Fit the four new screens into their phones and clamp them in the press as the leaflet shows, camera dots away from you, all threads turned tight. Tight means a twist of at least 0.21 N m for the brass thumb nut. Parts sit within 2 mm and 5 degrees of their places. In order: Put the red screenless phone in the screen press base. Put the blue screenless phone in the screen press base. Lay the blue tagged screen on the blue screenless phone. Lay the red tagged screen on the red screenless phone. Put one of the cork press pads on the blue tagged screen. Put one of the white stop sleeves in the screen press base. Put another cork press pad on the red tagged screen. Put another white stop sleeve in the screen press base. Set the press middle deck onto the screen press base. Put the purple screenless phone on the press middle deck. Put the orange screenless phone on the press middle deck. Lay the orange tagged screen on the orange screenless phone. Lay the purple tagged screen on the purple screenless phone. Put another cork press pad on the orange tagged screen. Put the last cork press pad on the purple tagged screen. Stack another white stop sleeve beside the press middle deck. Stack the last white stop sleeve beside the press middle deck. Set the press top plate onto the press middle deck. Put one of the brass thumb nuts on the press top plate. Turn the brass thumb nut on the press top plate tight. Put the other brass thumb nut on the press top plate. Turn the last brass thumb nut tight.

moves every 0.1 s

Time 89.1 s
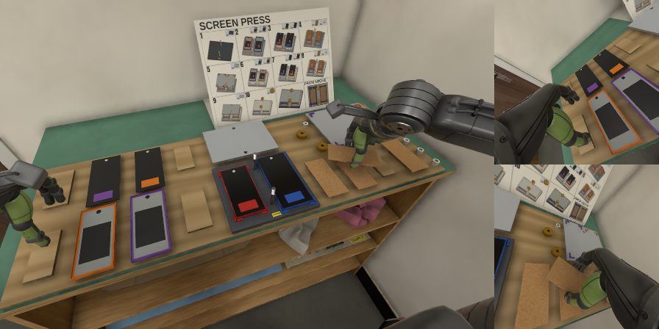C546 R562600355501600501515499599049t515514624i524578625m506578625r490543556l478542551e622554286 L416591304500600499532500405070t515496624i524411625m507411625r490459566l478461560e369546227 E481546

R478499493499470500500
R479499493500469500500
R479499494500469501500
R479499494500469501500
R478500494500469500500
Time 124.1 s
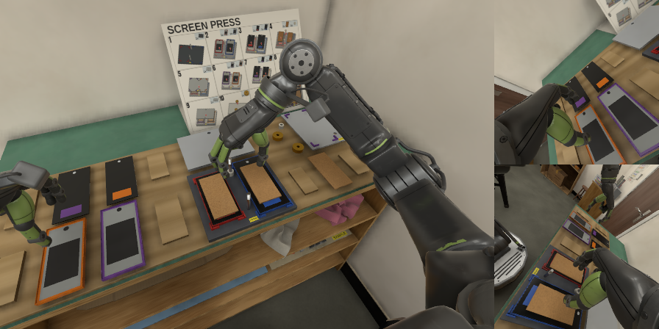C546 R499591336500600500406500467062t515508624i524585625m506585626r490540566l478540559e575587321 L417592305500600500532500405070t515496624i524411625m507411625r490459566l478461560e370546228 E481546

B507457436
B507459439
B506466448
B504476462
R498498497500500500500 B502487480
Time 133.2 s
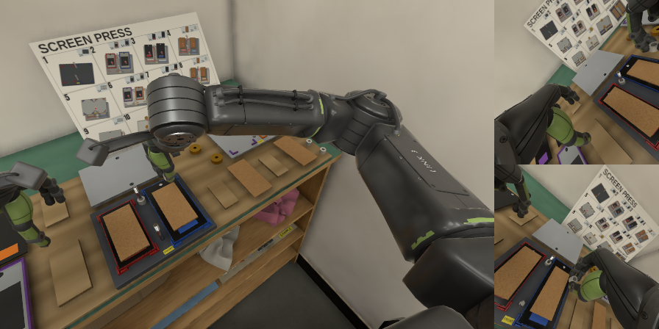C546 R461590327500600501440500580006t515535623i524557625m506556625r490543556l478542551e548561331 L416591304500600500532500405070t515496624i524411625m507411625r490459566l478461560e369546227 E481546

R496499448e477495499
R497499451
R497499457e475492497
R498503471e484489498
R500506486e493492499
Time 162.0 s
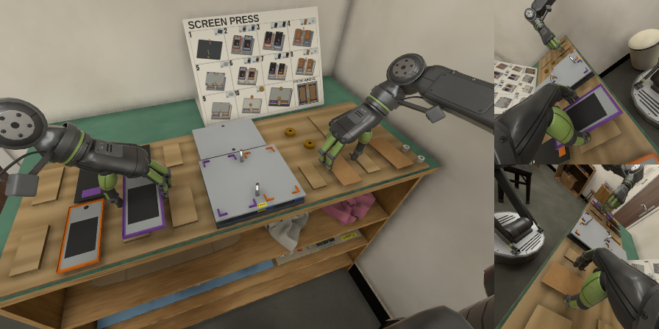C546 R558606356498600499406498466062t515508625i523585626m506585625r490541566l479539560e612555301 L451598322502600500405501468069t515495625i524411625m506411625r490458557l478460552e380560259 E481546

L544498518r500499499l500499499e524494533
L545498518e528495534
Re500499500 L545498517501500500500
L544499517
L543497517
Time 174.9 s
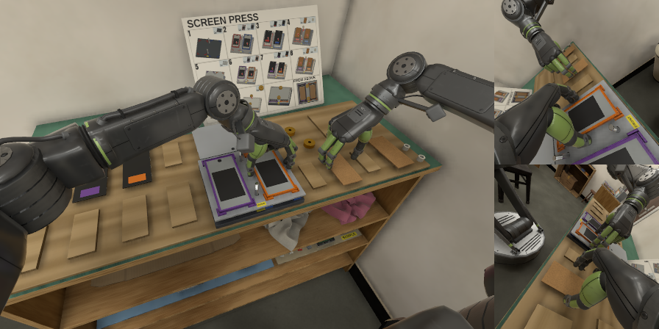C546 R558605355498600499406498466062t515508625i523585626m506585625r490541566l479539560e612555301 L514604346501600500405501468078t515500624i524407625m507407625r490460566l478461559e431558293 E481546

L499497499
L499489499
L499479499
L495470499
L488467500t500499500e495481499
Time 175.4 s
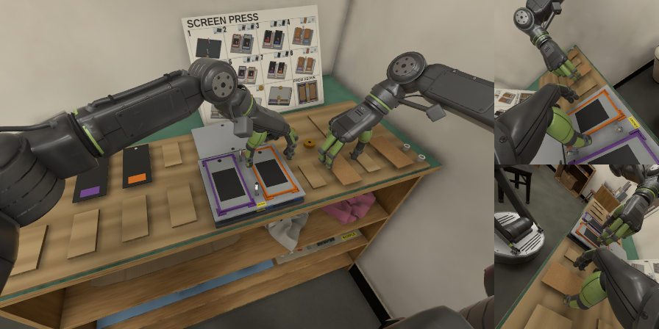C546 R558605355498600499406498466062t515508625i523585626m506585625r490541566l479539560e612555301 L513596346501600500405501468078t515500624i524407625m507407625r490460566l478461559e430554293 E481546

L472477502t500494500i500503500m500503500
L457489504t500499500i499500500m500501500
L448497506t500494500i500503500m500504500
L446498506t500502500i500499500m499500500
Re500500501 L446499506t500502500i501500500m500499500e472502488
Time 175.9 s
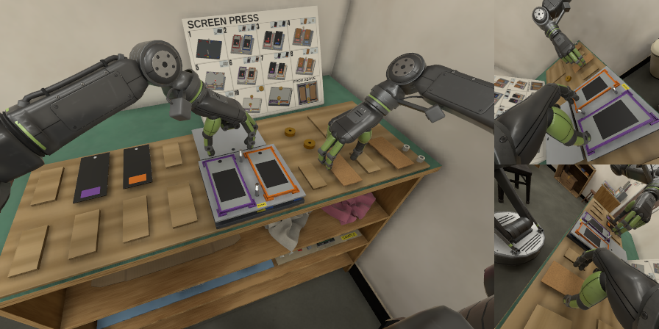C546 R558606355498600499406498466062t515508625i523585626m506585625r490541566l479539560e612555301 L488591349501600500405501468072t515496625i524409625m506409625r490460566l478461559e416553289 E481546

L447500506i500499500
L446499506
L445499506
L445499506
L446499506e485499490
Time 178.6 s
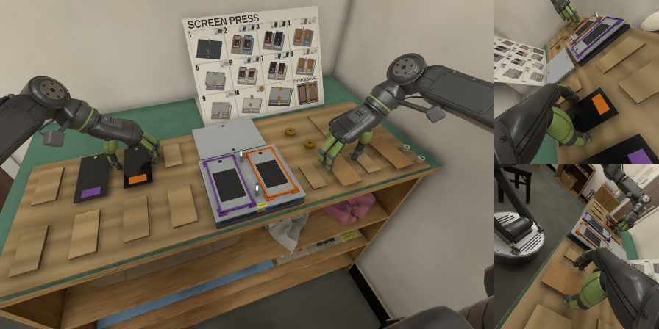C546 R558606355498600499406498466062t515508625i523585626m506585625r490541566l479539560e612555301 L431611357501600500405501468069t515496625i524411625m506411625r490460566l478461559e400564278 E481546

L500505499t500492500i500503500m500504500r500499499l501500499
Lt500496500i500505500m500505500r500499500l501500500
Li500504500
Lt500495500i500505500m500505500r500500501
Lt500496500i500501500m500501500
L499502498t500489500i500504500m500504499r500500498l500500499
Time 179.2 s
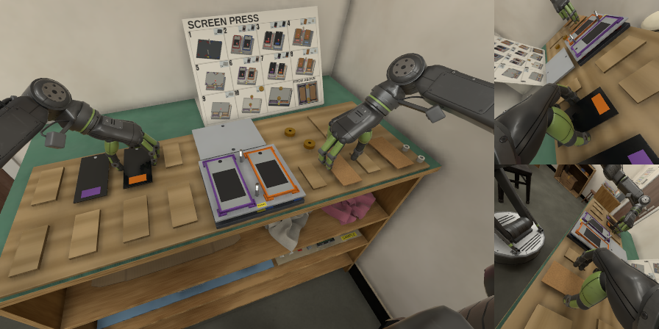C546 R558606356498600499406498466062t515508625i523585626m506585625r490541566l479539560e612555301 L431612358501600500405501468065t515495624i524415625m507414625r490460566l479461559e400565279 E481546

Lt501483500i499507500m500507499r500500497l500500497
L499500498t501481499i499508500m500508499r500500497
L500492499t501480498i499509499m500508499r500500497l501500497
L500481499r500500497
L500468498t501482499r500500497l501499498
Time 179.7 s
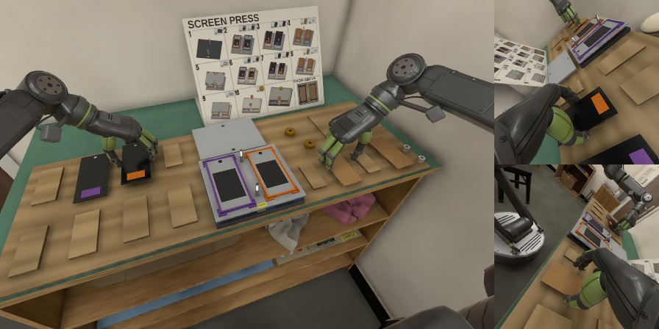C546 R558606355498600499406498466062t515508625i523585626m506585625r490541566l479539560e612555301 L431607357501600500405501468062t515492624i523416625m507415625r490460561l479461555e400563279 E481546

L501461498m499509499r500500497l500500498
L506461497
L514466497r500499497l500500498e501481501
L528478495
L542490493
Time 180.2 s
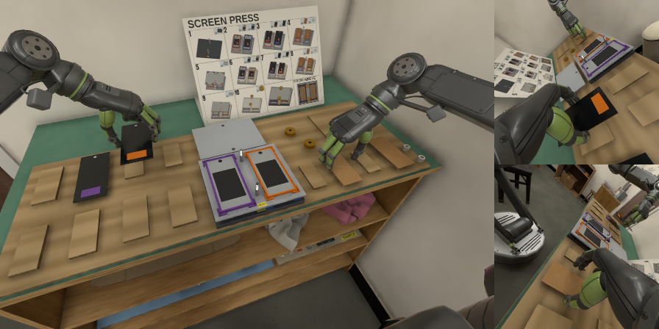C546 R558605355498600499406498466062t515508625i523585626m506585625r490541566l479539560e612555301 L440591356501600500405501468062t515493624i523416625m506416625r490459557l479460552e399554279 E481546

L551497492m500508499r499499499l500499499
L552499492
L553500492
L552500492r500499499l500499499e515497510
L553499492e518496511
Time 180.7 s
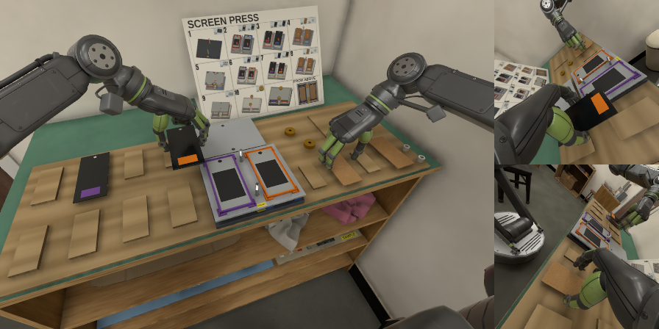C546 R558606355498600499406498466062t515508625i523585626m506585625r490541566l479539560e612555301 L468591352501600500405501468062t515493624i523416625m506416625r490458556l478459551e405555283 E481546

L553498492e521496511
L553499492e526496514
L553498492e528497513
L553498492e531496513
L551500492e531496511
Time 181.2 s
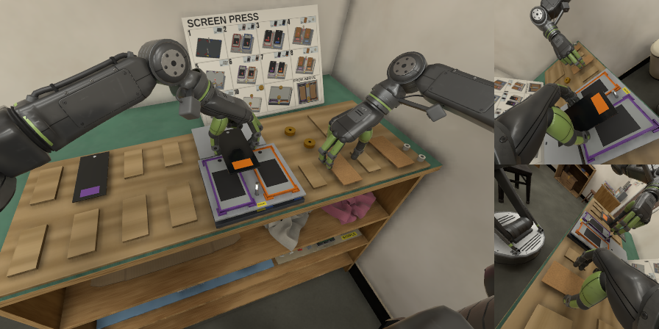C546 R558605355498600499406498466062t515508625i523585626m506585625r490541566l479539560e612554301 L497591348501600500405501468062t515493624i523416625m506416625r490458556l478459551e418552290 E481546

L546499493
L540502494
L528511495
L517517496501500500500
L507517498
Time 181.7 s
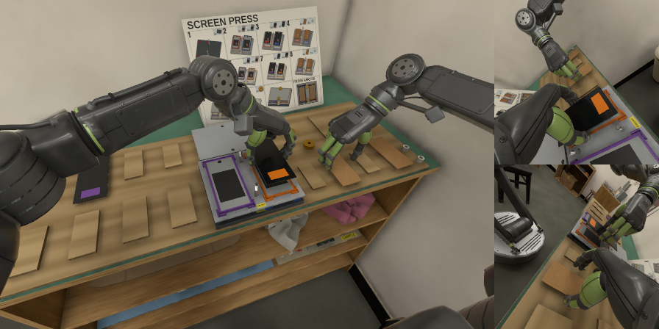C546 R558606355498600499406498466062t515508625i523585626m506585625r490541566l479539560e612555301 L513597346500600500405500468062t515493624i523416625m506416625r490458556l478459551e430554293 E481546

L502514498
L499509499
L499504499
hold
hold
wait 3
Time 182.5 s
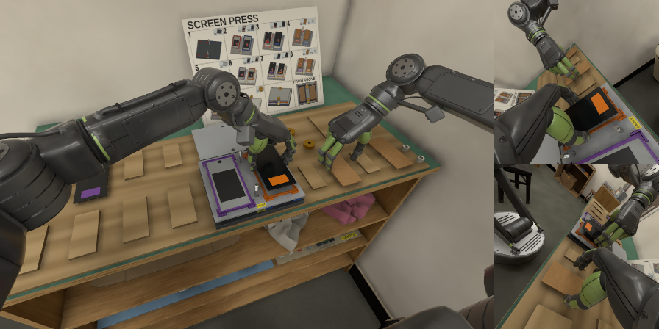C546 R558606355498600499406498466062t515508625i523585626m506585625r490541566l479539560e612555301 L514601346501600500405501468062t515493624i523416625m506416625r490458556l478459551e431557293 E481546

L500502498
L500505499
L500506499
L500504499t500486499i500507500m500506499
L500502498t500495500i500502500m500502500
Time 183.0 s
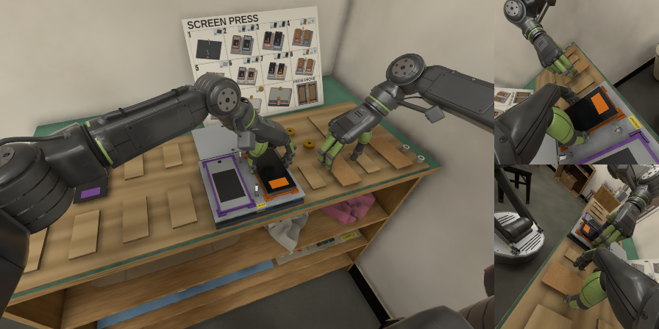C546 R558606355498600499406498466062t515508625i523585626m506585625r490541566l479539560e612555301 L514603346501600500405501468062t515493624i523416625m506416625r490458556l478459551e431558293 E481546

Lt500501500i500499500m500499500
Lt500503500i500497500m500497500
L499499499t500505500i500495500m500495500
hold
Lt500501500i500497500m500497500r500501502l500501501
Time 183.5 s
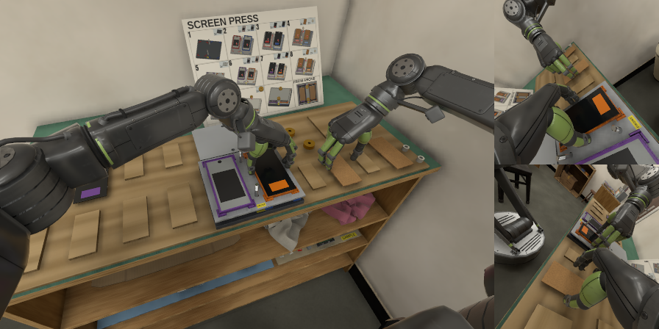C546 R558606355498600499406498466062t515508625i523585626m506585625r490541566l479539560e612555301 L514604346501600500405501468072t514498624i524411625m506411625r490458556l478459551e431558293 E481546

Lr500501504l500501503
Ll501502506
Lr500501506
Lt501500500l500500502
L499497500498500504500r500501505l500500502
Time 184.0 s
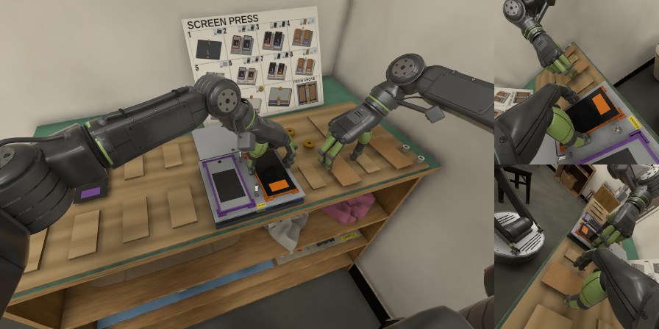C546 R558606355498600499406498466062t515508625i523585626m506585625r490541566l479539560e612555301 L514604346500600500405500468073t515498624i524409625m506409625r490460563l478461556e431558293 E481546

L498495500497500507500r500500502
L498495498498500506500r500500502
L497497496l501500502e501493501
L497499495
L497499495
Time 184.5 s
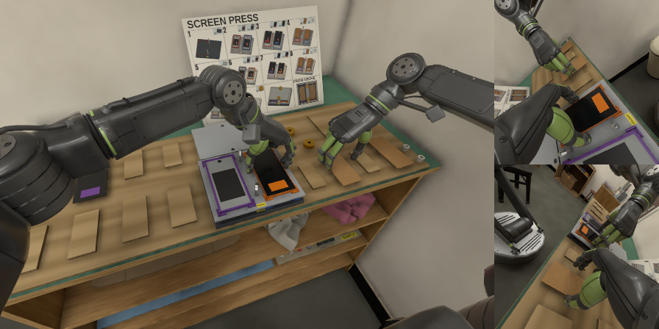C546 R558606355498600499406498466062t515508625i523585626m506585625r490541566l479539560e612555301 L513602345493600497405493468073t515498624i524409625m506409625r490460566l479461559e434554294 E481546

L498498495
L499498495
L501496496
L502494498
L501494499
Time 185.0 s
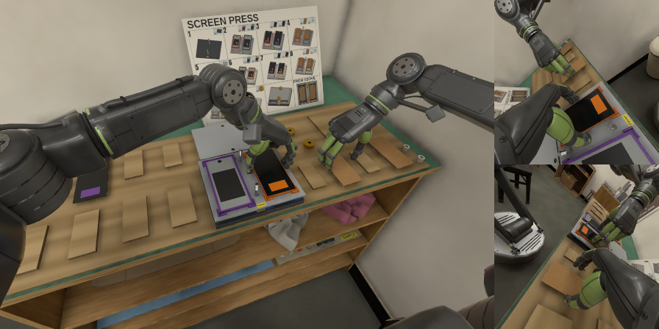C546 R558606355498600499406498466062t515508625i523585626m506585625r490541566l479539560e612555301 L513601344493600497405493468073t515498624i524409625m506409625r490460566l479461559e433553294 E481546

L500496499
hold
hold
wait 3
L499488499
L496478499t500502500i500497500m500498500
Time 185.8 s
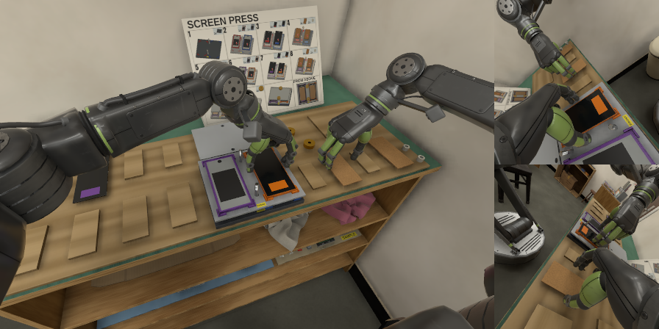C546 R558606355498600499406498466062t515508625i523585626m506585625r490541566l479539560e612555301 L513599344493600497405493468073t515498624i524409625m506409625r490460566l479461559e433552294 E481546

L484476499
L469480499501500499500i500498500m500498500
L455488500e466496491
L446495501500500499500e462500488
L443499501500500499500e463505487
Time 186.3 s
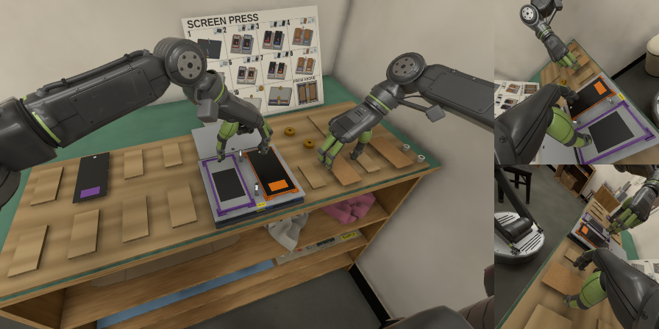C546 R558605355498600499406498466062t515508625i523585626m506585625r490541566l479539560e612554301 L495590345494600498405494468077t515499624i524407625m506407625r490460566l479461559e419549290 E481546

L444500500500500499500e465506485
L444499500500500499500e467506484
Re500498500 L443499501500500499500e470506483
L443498501e474505484
Re499502501 L444502500500500499500e477507483
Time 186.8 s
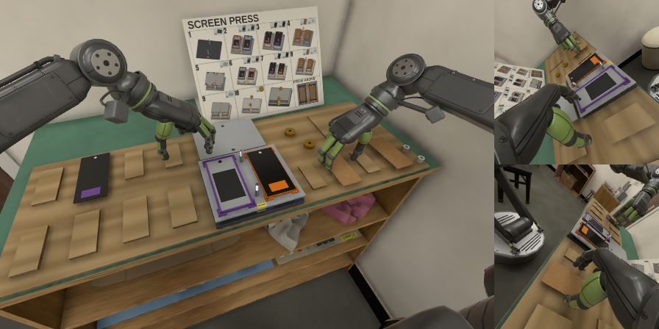C546 R558606355498600499406498466062t515508625i523585626m506585625r490541566l479539560e612555301 L465591346497600499405496468077t515499624i524407625m506407625r490460566l479461559e401553280 E481546

L444498501e479503484
L443499501500500499500e482504485
L443498501e485502487
L443499501500500499500e488502488
L444499501e491500491
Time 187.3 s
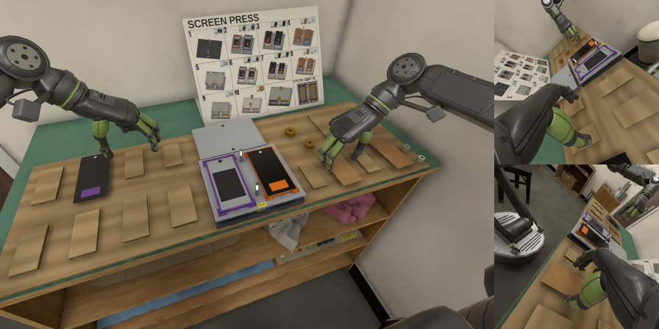C546 R558606355498600499406498466062t515508625i523585626m506585625r490541566l479539560e612554301 L435590347499600500405499468077t515499624i524407625m506407625r490460566l479461559e391555272 E481546

L444500501500500499500
L448500500501500499500
L453502500
L465509500500500500500
L478517500
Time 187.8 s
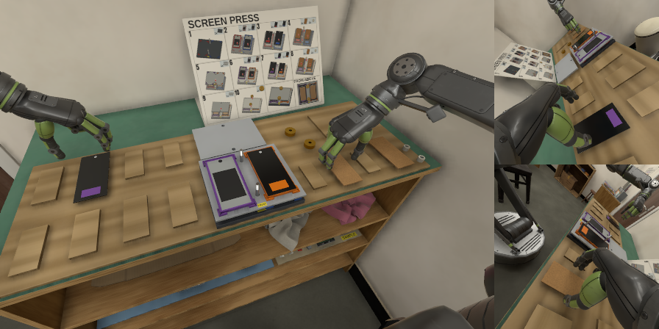C546 R558606355498600499406498466062t515508625i523585626m506585625r490541566l479539560e612554301 L409592348502600501405502468077t515499624i524407625m506407625r490460566l479461559e390555270 E481546

L490524500
L496526499
L499523499
L500517499
L500510499
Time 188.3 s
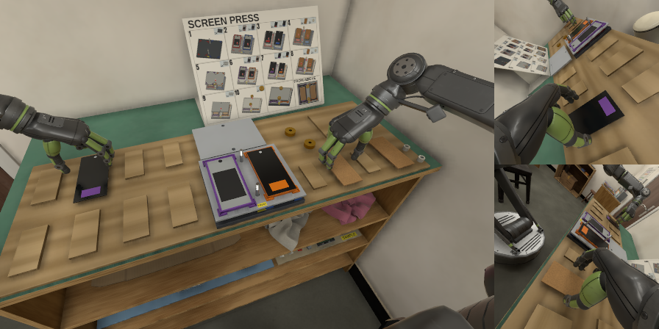C546 R558606355498600499406498466062t515508625i523585626m506585625r490541566l479539560e612554301 L406605349501600500405501468077t515499624i524407625m506407625r490460566l479461559e390561271 E481546

L500505498e500500501
Le499496500
hold
hold
hold
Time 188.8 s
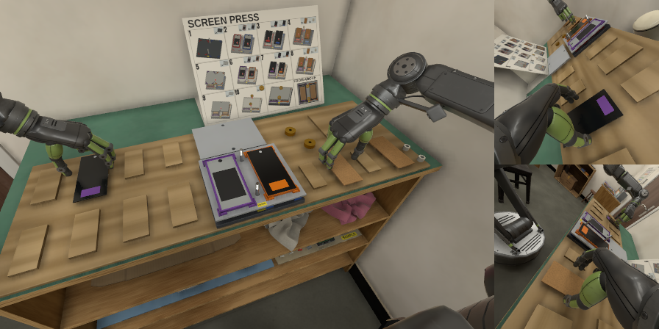C546 R558605355498600499406498466062t515508625i523585626m506585625r490541566l479539560e612554301 L406606349501600500405501468077t515499624i524407625m506407625r490460566l479461559e390560270 E481546

hold
L499504499
L499509498500501499500
L500510498
L500509498t500495500i500505500m500505500
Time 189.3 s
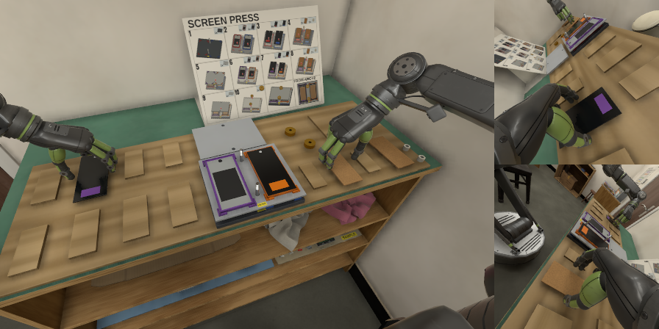C546 R558605355498600499406498466062t515508625i523585626m506585625r490541566l479539560e612554301 L406609348502600500405502469077t515499624i524407625m506407625r490460566l479461559e390562270 E481546

L500507499
L499505499t500495500i500505500m500505500
Lt500495500i500505500m500505500
Li500505500m500505500
Lt500494500i500502500m500502500r500500499
Lt500486500i500505500m500504499r500500497l500500498
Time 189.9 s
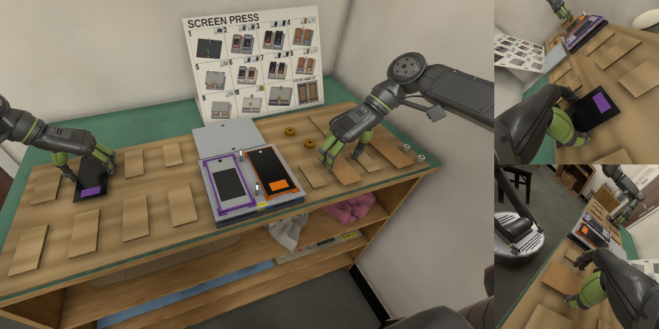C546 R558605356498600499406498466062t515508625i523585626m506585625r490541566l479539560e612554301 L406611349502600500405502469067t515495624i524413625m506413625r490460566l479461559e390563271 E481546

Lt501480499i499508500m500507499
Lr500500497l501500497
L500499499t501480499i499509500m500509499r500500497
L500491499r500500497l501499498
L501480498r500500497l500500498
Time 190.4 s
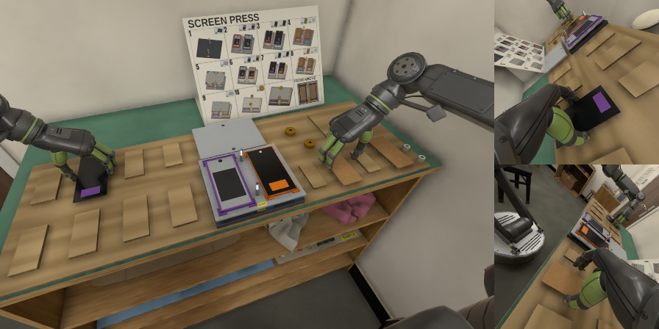C546 R558605355498600499406498466062t515508625i523585626m506585625r490541566l479539560e612554301 L406610348502600500405502469065t515494624i523414625m506414625r490460561l479460556e390563271 E481546

L503468498i500510500r500500497l500500498
L509464497
L525474496r500499498l500499498
L540487494
L549495493e497500496
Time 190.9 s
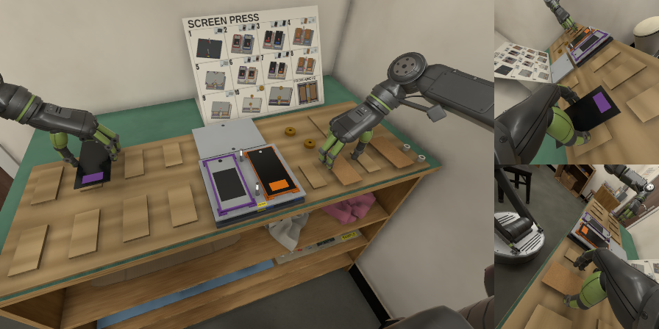C546 R558605355498600499406498466062t515508625i523585626m506585625r490541566l479539560e612554301 L417597347502600500405502469065t515494624i524414625m506414625r490459558l479460553e388558269 E481546

L553498492r499499498l500499498e499499498
L554499492
L554499492
L554499492r500498499
L554500492
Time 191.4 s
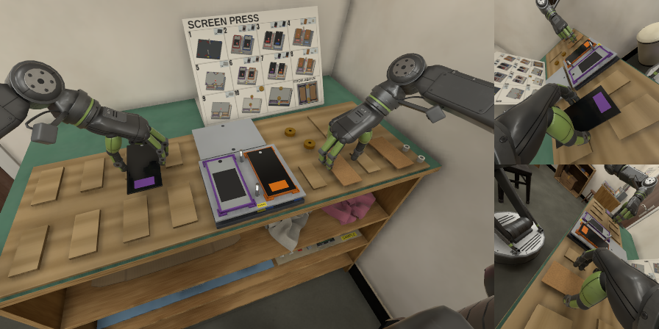C546 R558606355498600499406498466062t515508625i523585626m506585625r490541566l479539560e612554301 L446597343501600500405501469065t515494624i524414625m506414625r490458556l478459551e390559271 E481546

L554500492e515496515
L554499492
L554498493
L553498493
L550498493
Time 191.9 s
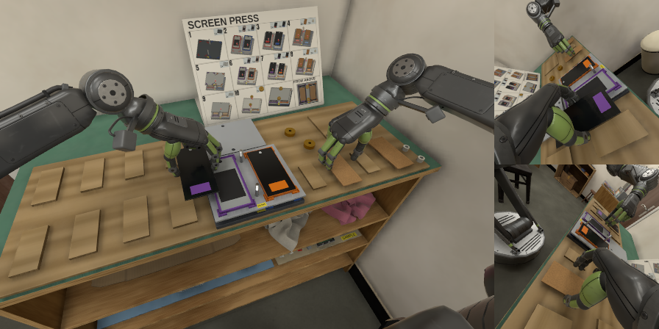C546 R558606355498600499406498466062t515508625i523585626m506585625r490541566l479539560e612555301 L475598340501600500405501469065t515494624i524414625m506414625r490457556l478459551e400558280 E481546

L544499493e522493515
L530503495e516496510
L515506496e510502506
L505505498
hold
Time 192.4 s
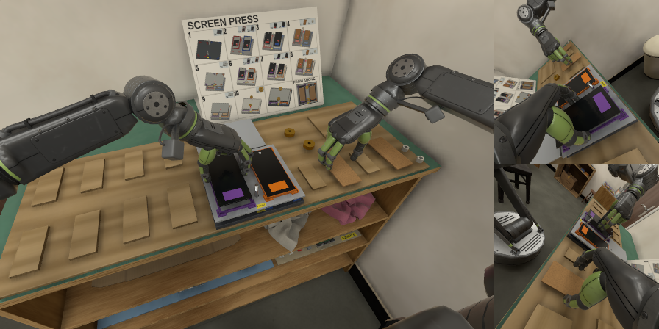C546 R558606355498600499406498466062t515508625i523585626m506585625r490541566l479539560e612555301 L489600338501600500405501469065t515494624i524414625m506414625r490457556l478459551e407558284 E481546

L500500499
hold
hold
L499499499
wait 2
L499503499500499500500
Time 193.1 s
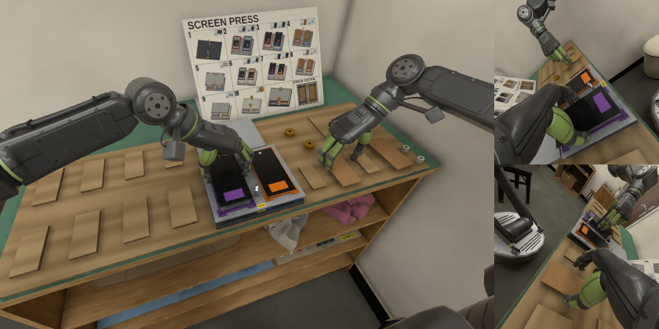C546 R558606355498600499406498466062t515508625i523585626m506585625r490541566l479539560e612555301 L489601338502600500405502469065t515494624i524414625m506414625r490457556l478459551e407558284 E481546

L499506500
L500507500
L500505500t501485500i499507500m500507500
Lt500495500i500502500m500502500
L499500499t500501500i500499500m500499500
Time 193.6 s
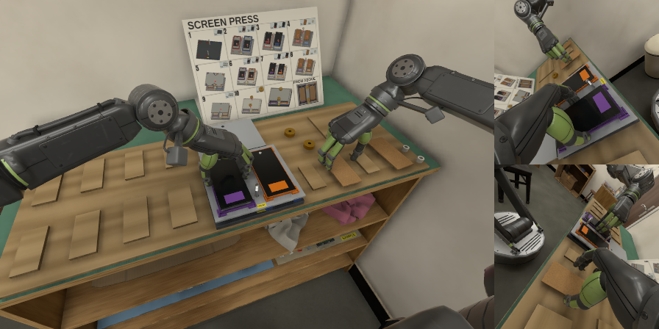C546 R558606355498600499406498466062t515508625i523585626m506585625r490541566l479539560e612555301 L489604338501600500405501468066t515495624i524413625m507413625r490457556l478459551e407559284 E481546

Lt500503500i500497500m500497500
Lt500504500i500495500m500495500
hold
Lr500501501l500501501
Lr500501502l501503503
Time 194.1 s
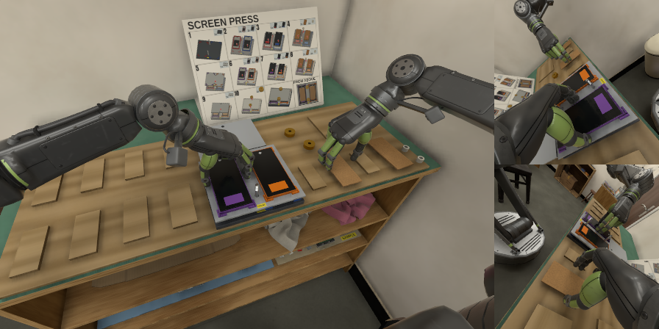C546 R558606355498600499406498466062t515508625i523585626m506585625r490541566l479539560e612555301 L489604338502600500405501468076t515499624i524408625m507408625r490458556l478459551e407560284 E481546

Lr500502506l501502505
Lr500501504
L500498498500500501500
L499496499499500505500r500502503l500499503
L498495499498500508500r500502504
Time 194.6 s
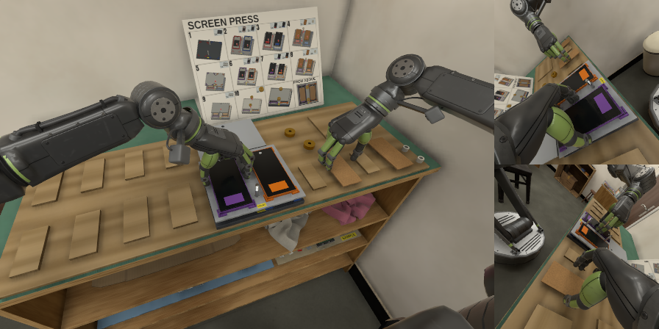C546 R558606355498600499406498466062t515508625i523585626m506585625r490541566l479539560e612555301 L489604338498600499405498468076t515499624i524408625m507408625r490460562l479461556e408558285 E481546

L498496498498500506500l500500503
L498498496r500500502
L497499495r500499501
L497499495r500499501
L498499495
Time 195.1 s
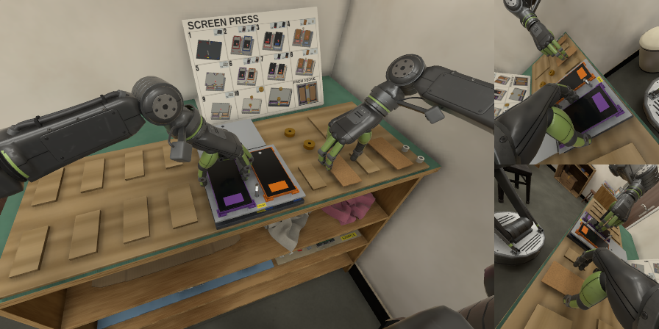C546 R558606355498600499406498466062t515508625i523585626m506585625r490541566l479539560e612555301 L488603337493600498405493468076t515499624i524408625m507407625r490460566l478461559e409556285 E481546

L499499495
L500496497
L501493499
L501494499
L501496499
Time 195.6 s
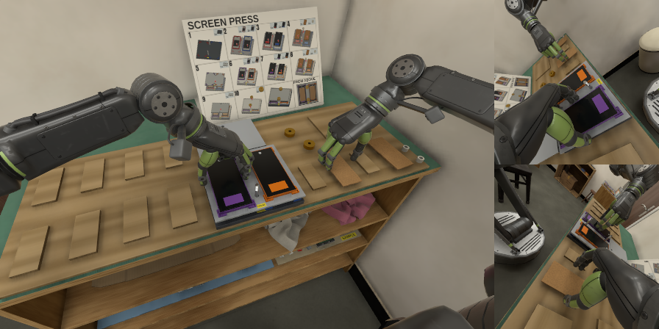C546 R558606355498600499406498466062t515508625i523585626m506585625r490541566l479539560e612555301 L488601336493600497405493468076t515499624i524408625m506408625r490460566l478461559e409555285 E481546

hold
hold
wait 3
L495497504
L490495510500500501500
L485496515
